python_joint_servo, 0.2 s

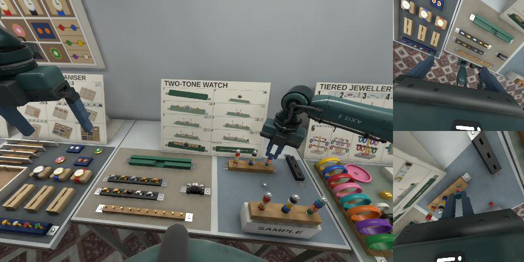R joints 81 64 -85 106 -95 89 82, 438 -311 93, 0 -1 -100, -63 -77 1, 15. L joints 114 57 -88 108 -71 106 -126, 403 259 289, 1 0 -100, 0 -100 0, 110. Torso joints 316. Base. Camera 114 -10 494, 76 -9 -64, -11 -99 0
right.servo_j([1.417, 1.110, -1.475, 1.854, -1.652, 1.557, 1.428])
right.gripper.move(0.015)
left.servo_j([1.986, 0.999, -1.538, 1.890, -1.236, 1.856, -2.199])
left.gripper.move(0.110)
torso.move(0.316)
base.move(0.000, 0.000, 0.000)

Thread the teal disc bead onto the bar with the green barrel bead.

right.gripper.move(0.029)
